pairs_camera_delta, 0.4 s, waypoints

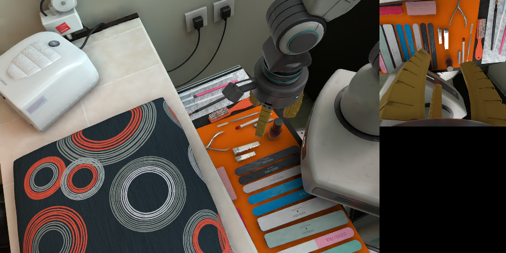R 161 -22 628, 8 48 88, -54 -72 44, 61. Camera 649, -8 -48 -87

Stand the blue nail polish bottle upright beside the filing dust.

position x=+35 y=-1 z=+75 rotation rx=+0.3 ry=+15.0 rz=-5.5 grip=-1
